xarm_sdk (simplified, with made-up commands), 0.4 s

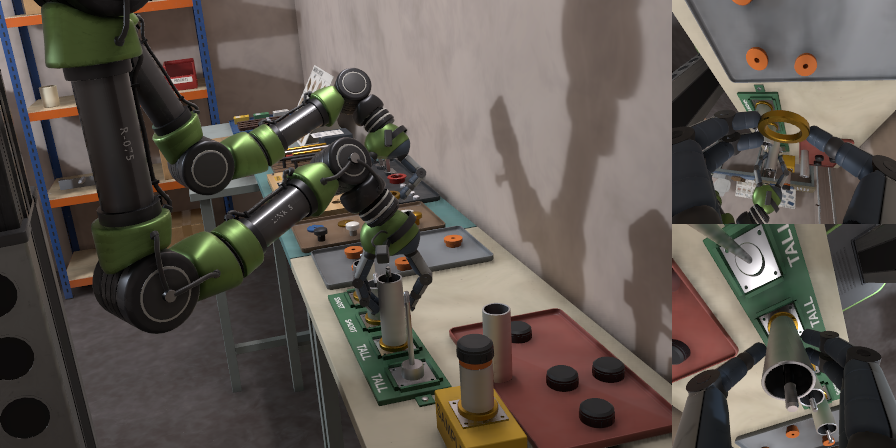R 438 -103 930, -3 4 -100, -90 43 5, 38, tips 0 -28 144, 12 27 146, -12 28 146. L 563 205 992, -22 -40 -89, 95 -31 -9, 41, tips 0 30 129, 12 -30 130, -12 -27 130. Base. Camera 68 -1099 1439, 27 91 -33, 94 -31 -10
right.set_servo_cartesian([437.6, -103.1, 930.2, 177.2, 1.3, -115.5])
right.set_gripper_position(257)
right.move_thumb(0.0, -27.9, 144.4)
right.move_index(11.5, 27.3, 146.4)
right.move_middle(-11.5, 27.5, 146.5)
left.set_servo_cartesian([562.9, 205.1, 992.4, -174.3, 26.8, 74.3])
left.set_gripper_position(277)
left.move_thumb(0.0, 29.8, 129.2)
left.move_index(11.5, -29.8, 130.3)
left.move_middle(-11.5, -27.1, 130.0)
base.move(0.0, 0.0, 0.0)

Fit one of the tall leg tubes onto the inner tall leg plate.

right.set_servo_cartesian([437.4, -103.8, 944.1, 177.2, 1.4, -115.5])
right.set_gripper_position(320)
right.move_thumb(0.0, -32.4, 144.6)
right.move_index(11.5, 31.5, 146.4)
right.move_middle(-11.5, 31.8, 146.5)
left.set_servo_cartesian([525.8, 101.8, 1004.8, -173.7, 27.2, 56.5])
left.set_gripper_position(172)
left.move_thumb(0.0, 19.4, 125.9)
left.move_index(11.5, -18.7, 126.5)
left.move_middle(-11.5, -18.4, 127.0)
